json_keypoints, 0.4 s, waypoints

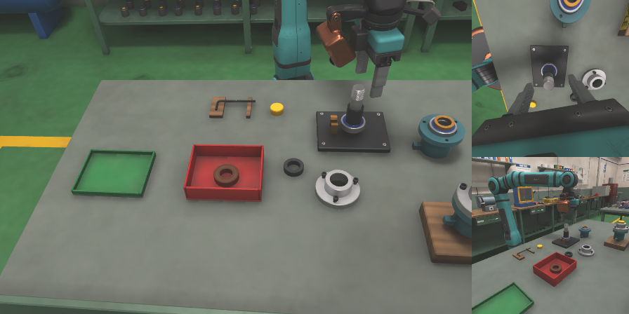R 478 164 152, 0 0 -100, 95 31 0, 69. Camera 1178 55 662, -67 -16 -73, -16 98 -7
{"arm": {"points": [478.0, 164.6, 271.8, 435.8, 150.6, 151.8, 520.4, 178.2, 151.8]}}

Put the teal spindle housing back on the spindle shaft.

{"arm": {"points": [496.3, 266.7, 253.3, 462.4, 219.8, 133.6, 530.4, 312.4, 133.1]}}
